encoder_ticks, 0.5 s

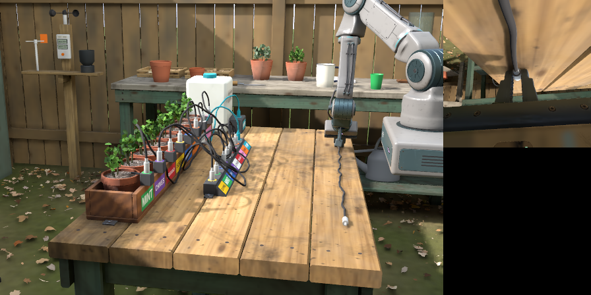R joints 56 55 15 136 -136 61 -3, 295 -360 16, 1 -71 -71, 100 2 0, 12. Torso joints 600. Base. Camera 325 1576 487, 20 -95 -25, -98 -21 1
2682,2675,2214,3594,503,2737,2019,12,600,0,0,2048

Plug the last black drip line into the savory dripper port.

2671,2561,2240,3617,605,2647,1948,0,600,0,0,2048
